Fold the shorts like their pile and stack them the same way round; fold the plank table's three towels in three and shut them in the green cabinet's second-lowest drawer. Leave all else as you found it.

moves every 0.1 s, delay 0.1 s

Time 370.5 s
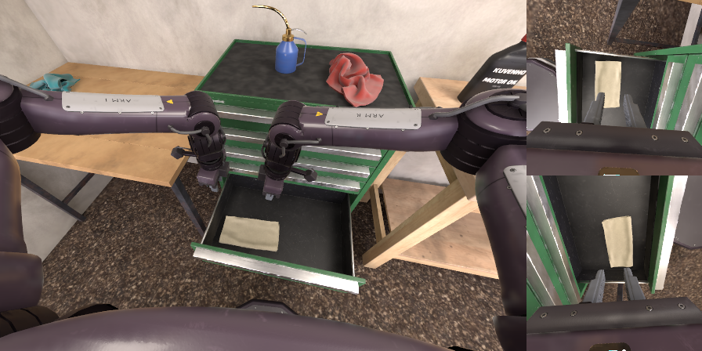C552 R504636338489599512482510402030e576545301 L461636346492599512518490598030e408539304 E506552

R501485499e499486500 L501484499e502486502
R501483499e499484501 L501482499e502484502
R500478499e499480500 L500478499e502480501
R500480499e499482500 L500481499e502482501
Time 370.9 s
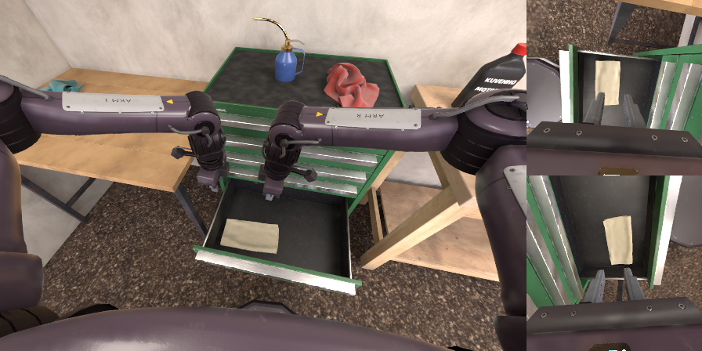C552 R504636338489599512482510402030e576545301 L461636346492599512518490598030e408540304 E506552

R501482498e499484500 L501482498e502484501
R501485499e499486501 L501484499e502486502
R501482499e499483501 L500481499e502483502
R500479499e499480501 L500479499e502479501
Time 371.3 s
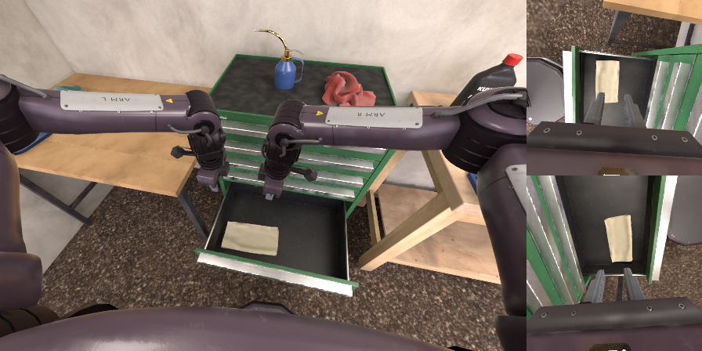C551 R504636338489599512482510402030e576545301 L461636346492599512518490598030e408539304 E506552

R500477499e499479500 L501477499e502479501
R501479499e499481500 L501479499e502482501
R501482499e499484500 L501482499e503483502
R501484499e499484501 L500484499e502484502
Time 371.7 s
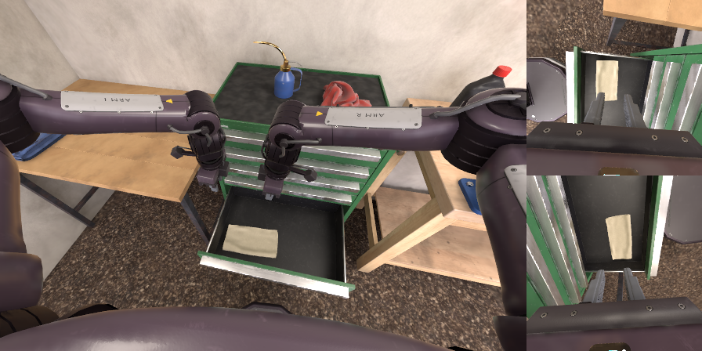C551 R504636338489599512482510402030e576544301 L461636346492599512518490598030e408539304 E506552

R501485499e498483501 L500485499e503483502
R501488499e498487501 L501488499e503487502
R500492499e499493501 L501491498e502493502
R500495499 Le501497501
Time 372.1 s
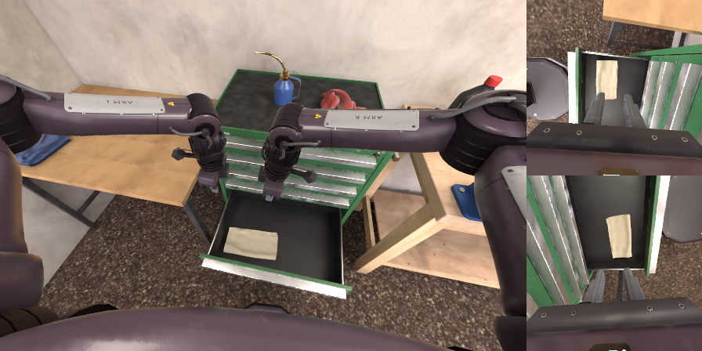C551 R504638338489599512482510402030e576545301 L461638346492599512518490598030e408540304 E506552

L500498499
R501499498
hold
hold
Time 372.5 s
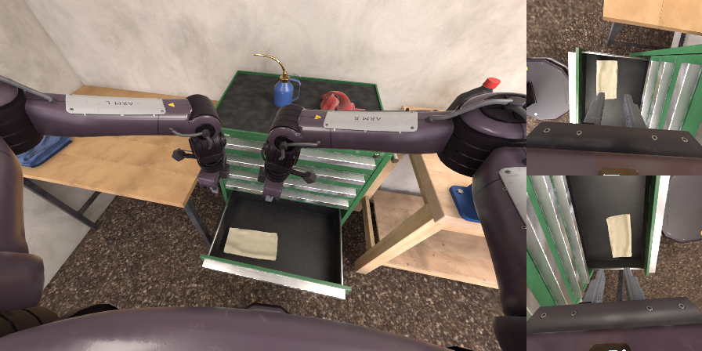C551 R504638338489599512482510402030e576546301 L461638346492599512518490598030e408540304 E506552

hold
B500502500
B501507501
B502513502
